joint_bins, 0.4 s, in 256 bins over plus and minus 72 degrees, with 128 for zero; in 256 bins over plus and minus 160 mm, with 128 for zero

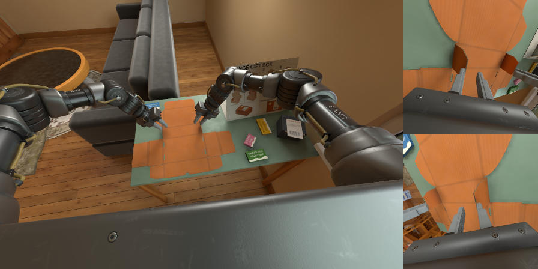R joints 75 15 -98 67 -54 9 -41, 583 -39 88, -2 46 -89, 5 -89 -46, 28. L joints 79 30 -106 80 -45 10 -35, 573 151 88, 3 -45 -89, 5 -89 46, 27. Torso joints 787. Base. Head -6 58. Camera 115 -7 708, 53 -5 -85, -10 -99 0

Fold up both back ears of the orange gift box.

122 121 128 120 134 128 125 66 121 122 130 122 135 127 126 63 128 128 128 128 128 128
